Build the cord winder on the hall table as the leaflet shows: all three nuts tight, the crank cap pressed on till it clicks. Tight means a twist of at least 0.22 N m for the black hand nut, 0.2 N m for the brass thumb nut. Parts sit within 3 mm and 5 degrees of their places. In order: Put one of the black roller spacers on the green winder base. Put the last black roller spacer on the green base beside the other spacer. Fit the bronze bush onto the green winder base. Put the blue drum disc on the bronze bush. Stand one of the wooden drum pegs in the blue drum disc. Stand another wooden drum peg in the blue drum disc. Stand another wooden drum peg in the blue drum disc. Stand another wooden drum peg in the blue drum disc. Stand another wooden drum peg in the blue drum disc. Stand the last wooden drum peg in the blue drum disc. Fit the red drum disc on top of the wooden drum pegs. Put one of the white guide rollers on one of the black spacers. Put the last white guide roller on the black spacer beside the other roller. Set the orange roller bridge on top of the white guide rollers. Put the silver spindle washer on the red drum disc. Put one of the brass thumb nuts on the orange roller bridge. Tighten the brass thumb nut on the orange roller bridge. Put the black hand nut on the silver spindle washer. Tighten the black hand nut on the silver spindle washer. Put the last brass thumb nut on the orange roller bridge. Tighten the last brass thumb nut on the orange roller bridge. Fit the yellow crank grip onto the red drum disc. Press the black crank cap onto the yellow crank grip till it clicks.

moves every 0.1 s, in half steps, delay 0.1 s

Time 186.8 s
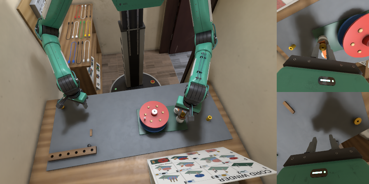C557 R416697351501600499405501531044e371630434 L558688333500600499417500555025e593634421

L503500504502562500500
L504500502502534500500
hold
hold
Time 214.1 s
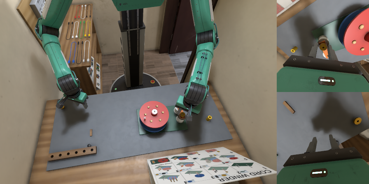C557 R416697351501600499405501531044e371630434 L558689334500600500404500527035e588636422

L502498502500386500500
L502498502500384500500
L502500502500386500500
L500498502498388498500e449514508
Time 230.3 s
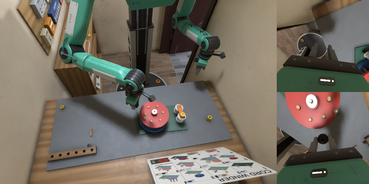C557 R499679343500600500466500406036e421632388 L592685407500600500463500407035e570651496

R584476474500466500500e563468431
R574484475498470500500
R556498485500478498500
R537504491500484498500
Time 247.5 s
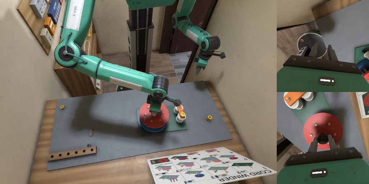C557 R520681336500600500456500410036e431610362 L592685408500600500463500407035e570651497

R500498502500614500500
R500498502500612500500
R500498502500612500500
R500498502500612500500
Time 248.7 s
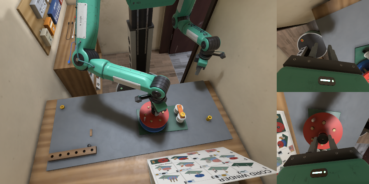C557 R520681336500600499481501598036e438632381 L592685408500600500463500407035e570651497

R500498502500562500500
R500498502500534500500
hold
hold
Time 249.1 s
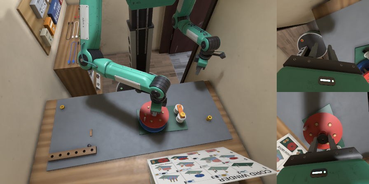C557 R520681336500600499520501598036e439634384 L592685408500600500463500407035e570651497

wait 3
R502496502
hold
hold
R502496502500478500510
R502496502500454500500
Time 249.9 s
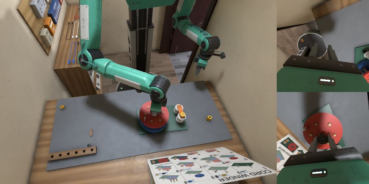C557 R520681336500600499514501599040e439634383 L592685408500600500463500407035e570651497

R500496502500424500500
R500498502500400500500
R498498502500390500500
R500498502500388500500
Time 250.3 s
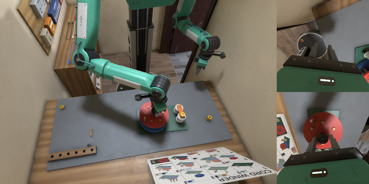C557 R520681336500600499450501587046e436627376 L592685408500600500463500407035e570651497

R498498502500386500500
R500498502500386500500
R500498502502388500500
R500498502502386500500
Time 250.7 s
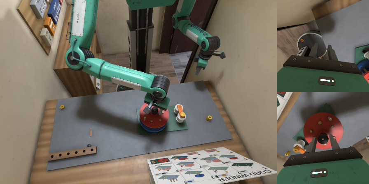C557 R520681336500600499402500521046e433619369 L592685408500600500463500407035e570651497

R500498502500388498500
R500498502500388498500
R500498502500388500500
R500496502500386500500
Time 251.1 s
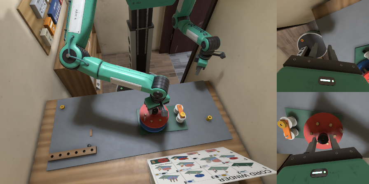C557 R520681336500600500418500442046e432612363 L592685408500600500463500407035e570651497

R500496502500386500500
R500498502500386500500
R500498502500388500500
R500498502500388498500
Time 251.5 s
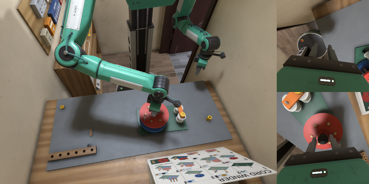C557 R520681336500600500487500401046e432605358 L592685408500600500463500407035e570651497

R498498500500386498500
R498498502500386500500
R500498502500388500500
R502498502500388500500
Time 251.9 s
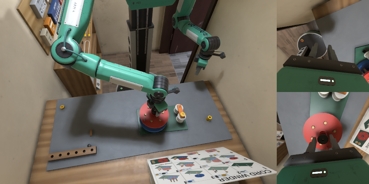C557 R520681336500600500565500424046e432599355 L592685408500600500463500407035e570651497

R500498502500386500500
R500498502500386500500
R500498502500386500500
R500498502500386500500
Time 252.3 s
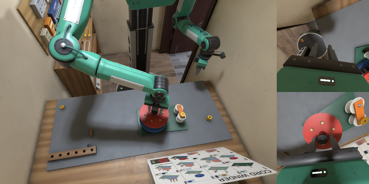C557 R520681336500600500600500496046e434593352 L592685408500600500463500407035e570651497

R500498502500386500500
R500498502500392500500
R500498502500412500500
R500496502500442500487
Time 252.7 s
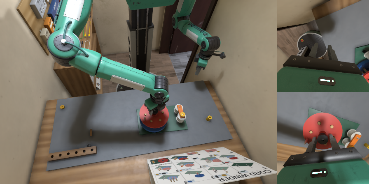C557 R520681336500600500575500566046e436589350 L592685408500600500463500407035e570651497

R500498502500488500500
R500498502500532500500
R500498502500574500500
R500498502500600500500
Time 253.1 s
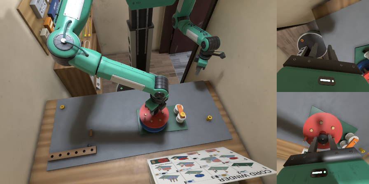C557 R520681336500600500585500553037e435590350 L592685408500600500463500407035e570651497

R500498502500612500495
R500498502500614500500
R502498502500614500500
R502498502500614500500
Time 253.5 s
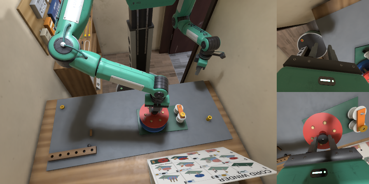C557 R520681336500600500597500474036e433595353 L592685408500600500463500407035e570651497

R502498502500614500500
R502498502502612500500
R502498502502612500500
R502498502500612500500
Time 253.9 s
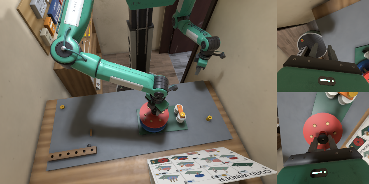C557 R519681336500600500546500411036e432601356 L592685408500600500463500407035e570651497

R502498502500612500500
R502498502500612500500
R502498502500612500500
R502498502500614500500
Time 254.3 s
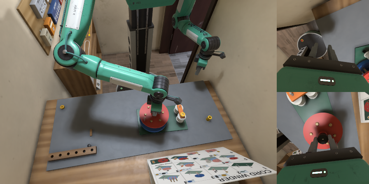C557 R519681336500600500466500406036e432607360 L592685408500600500463500407035e570651497

R502498502500614500500e501538526
R502498502500614500500
R502498502498612500500
R502498502498612500500
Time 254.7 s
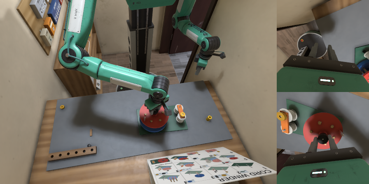C557 R520681336500600500407500463036e432615365 L592685408500600500463500407035e570651497

R502498500500612500500
R502498500500614500500
R502498500500614500500
R502498500500614500500
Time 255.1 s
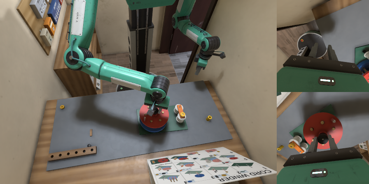C557 R520681336500600500410500543036e433622371 L592685408500600500463500407035e570651497

R502498500500614500500
R502498500500612500500
R500498502500612500500
R500498502500610500500
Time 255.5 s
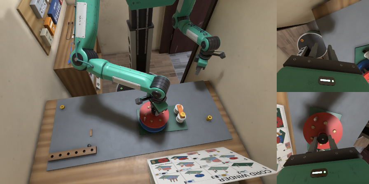C557 R520681336500600500471500596036e436629378 L592685408500600500463500407035e570651497

R500498502500588500500
R500498502500560500500
R500498502500532500500
R500498502500512500500
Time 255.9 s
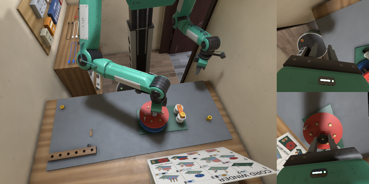C557 R520681336500600500518500598036e439634383 L592685408500600500463500407035e570651497

hold
hold
R500498502500478500510
R500498502500454500500
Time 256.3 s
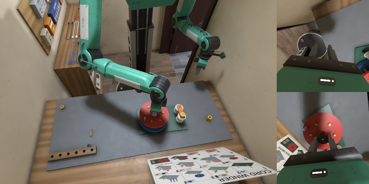C557 R520681336500600499514501599045e439633382 L592685408500600500463500407035e570651497

R500498502500424500500
R500498502500400500500
R498498502500390500500
R500498502500388500500
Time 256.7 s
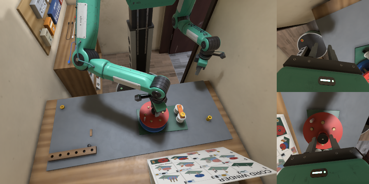C557 R520681336500600500450500587046e435627376 L592685408500600500463500407035e570651497

R500498502500386500500
R500498502500386500500
R498498500500386500500
R500498502500388498500
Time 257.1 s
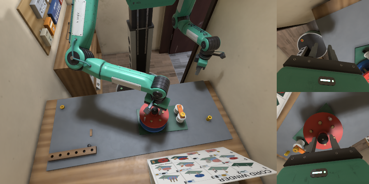C557 R520681336500600499402500520046e433619368 L592685408500600500463500407035e570651497

R500498502500388498500
R500498502500386500500
R500498502500388500500
R500498502500386500500
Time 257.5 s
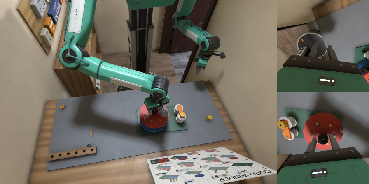C557 R520681336500600500419500442046e432612363 L592685408500600500463500407035e570651497

R500498502500386500500
R500498502500386500500
R500498502500388500500
R500498502500388500500
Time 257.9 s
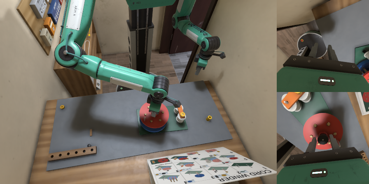C557 R520681336500600499487499401046e432605358 L592685408500600500463500407035e570651497

R500496500500386500500
R498498502500386500500
R500498502502388500500
R500498502502386500500
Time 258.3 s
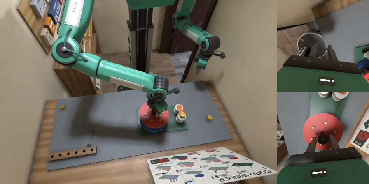C557 R520681336500600500565500424046e433599355 L592685408500600500463500407035e570651497

R500496500500388500500
R500498502500388500500
R500498502500386500500
R500498502500388500500
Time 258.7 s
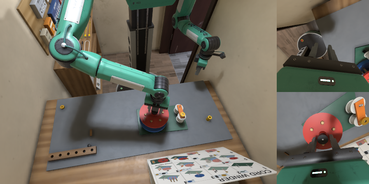C557 R520681336500600500600500497046e434593352 L592685408500600500463500407035e570651497

R500498502500386500500
R502498502500390500500
R500498502500412500500
R500498502500442500477
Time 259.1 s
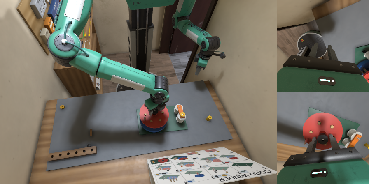C557 R520681336500600500575500566046e436588349 L592685408500600500463500407035e570651497

R498498504500488500500
R500498502500532500500
R500498502500574500500
R500498502500600500500
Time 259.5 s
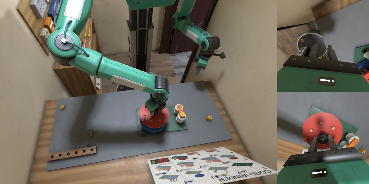C557 R520681336500600500585500553036e436590350 L592685408500600500463500407035e570651497

R500498502500610500500
R500498502500614500500
R500498502500614500500
R502498502500612500500
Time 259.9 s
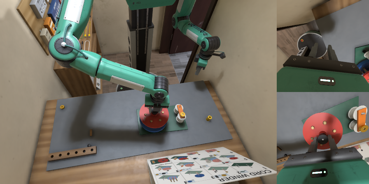C557 R520681336500600500597500474036e434595352 L592685408500600500463500407035e570651497

R502498502500614500500
R502498502500614500500
R502498502500614500500
R502498502500614500500
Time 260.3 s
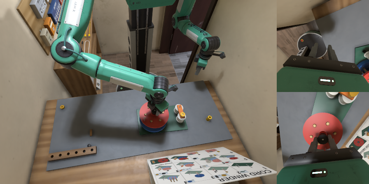C557 R519681336500600500546500411036e433601356 L592685408500600500463500407035e570651497

R502498502500612500500
R502498502500614500500
R502498502500614500500
R502498502500612500500
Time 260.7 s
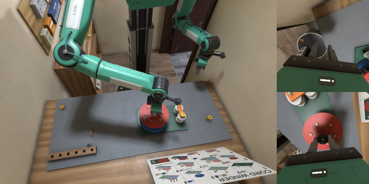C557 R519681336500600500465500406036e432607360 L592685408500600500463500407035e570651497

R502498500500612500500
R502498500500614500500
R502498500500612500500
R502498500500614500500
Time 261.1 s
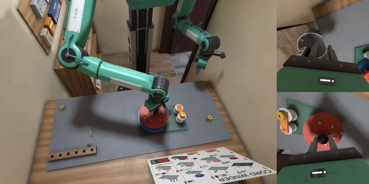C557 R520681336500600500408500462036e432614364 L592685408500600500463500407035e570651497

R502498500500614500500
R502498500500616500500e510540531
R502498500500614500500
R500498500500614500500
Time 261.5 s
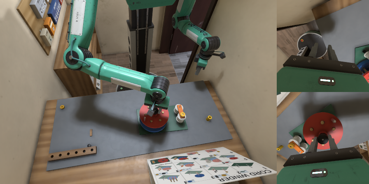C557 R520681336500600500410500543036e433621371 L592685408500600500463500407035e570651497

R500498500500614500500
R500498500500614500500
R500498500500614500500
R500498502500482500500
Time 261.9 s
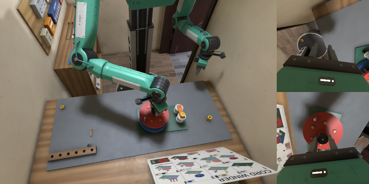C557 R520681336501600500470500595036e436629378 L592685408500600500463500407035e570651497

hold
hold
hold
hold
R500498502500496500511
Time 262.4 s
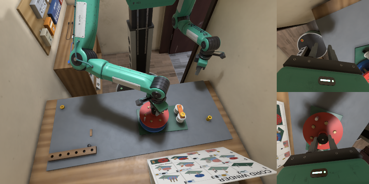C557 R520681336500600500446500584036e435626375 L592685408500600500463500407035e570651497

hold
hold
hold
hold
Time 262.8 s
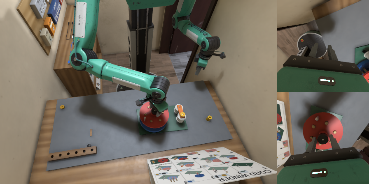C557 R520681336500600500445500583047e435626375 L592685408500600500463500407035e570651497

hold
R500494502
R498480502
R494466501500502500500
R481462504500506500500
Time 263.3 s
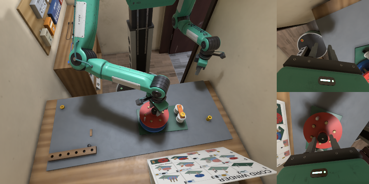C557 R519678336500600500445500584047e434625374 L592685408500600500463500407035e570651497

R467472508500510500500
R442492511500518500500
R422508512500526500497
R403518516500532500500
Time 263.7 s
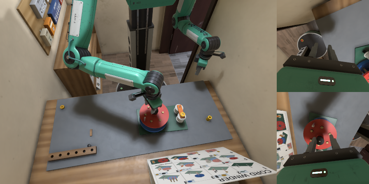C557 R508675338500600500456500590044e423625378 L592685408500600500463500407035e570651497

R397522517500532500500
R391522517500534500500
R393522517500534500500
R391524519500536500500
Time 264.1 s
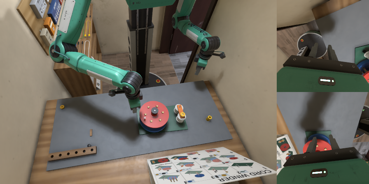C557 R486680341501600499480501598044e405624388 L592685408500600500463500407035e570651497

R393524519500534500500
R395522517500534500500
R395522517500534502500
R393522517500534502500
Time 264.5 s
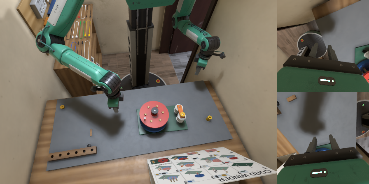C557 R463686344501600499505501600044e388619400 L592685408500600500463500407035e570651496

R395522517500534500500
R393522517500534500500
R393522517500534500500
R393522517500536500500
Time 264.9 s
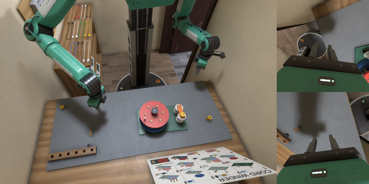C557 R440691347501600499530501595044e375611410 L592685408500600500463500407035e570651496

R395522519500536500500
R397522517500534502500e458450527
R393522517500534502500
R393522517500534500500
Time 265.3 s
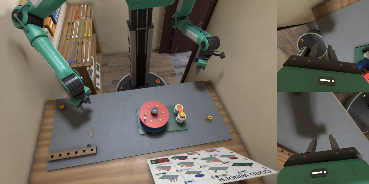C557 R417696351500600499554500584044e366600417 L592685408500600500463500407035e570651496

R395522519500534500500
R395520517500534500500
R397520515500534500500
R405518516500530502500
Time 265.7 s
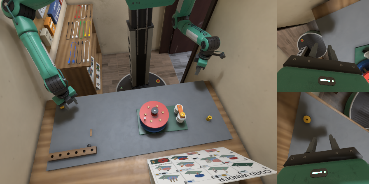C557 R395701354501600500573500568044e361592421 L592685408500600500463500407035e570651496

R420516514500526502500
R440512511500520500500
R459506507500514500500
R479502505
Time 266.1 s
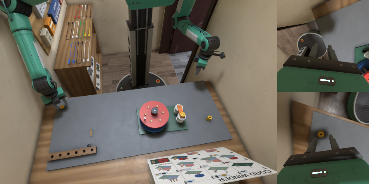C557 R381705356501600500583499556044e359589423 L592685408500600500463500407035e570651496

hold
hold
R502496502
hold
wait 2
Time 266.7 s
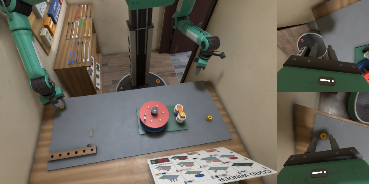C557 R380705356501600500583500556044e359588423 L592685408500600500463500407035e570651496

hold
R504498502
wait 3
R502510502
R502524502
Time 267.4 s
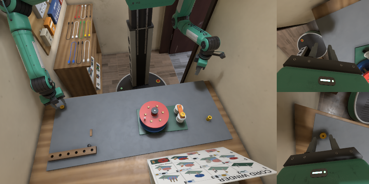C557 R381705356501600500583500556044e360589423 L592685408500600500463500407035e570651496

R502530502
R502526502
R500514502
hold
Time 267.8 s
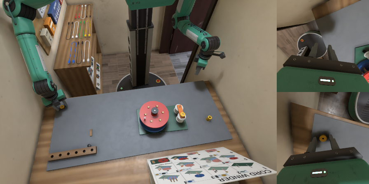C557 R381711356501600500583499556044e362595424 L592685408500600500463500407035e570651496

hold
R502498502500500500468
hold
hold
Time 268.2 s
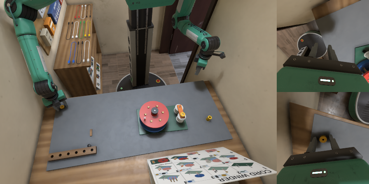C557 R381712356501600500583499556025e362595424 L592685408500600500463500407035e570651496

hold
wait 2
Re503508506
Re507524523
R502498502e514540536
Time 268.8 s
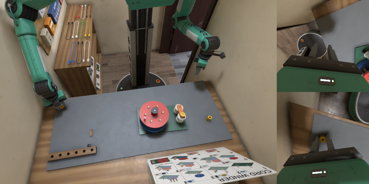C557 R381711356501600500583499556024e363597426 L592685407500600500463500407035e570651496

Re519548541
R502498502e525552541
Re529554542
Re533556540
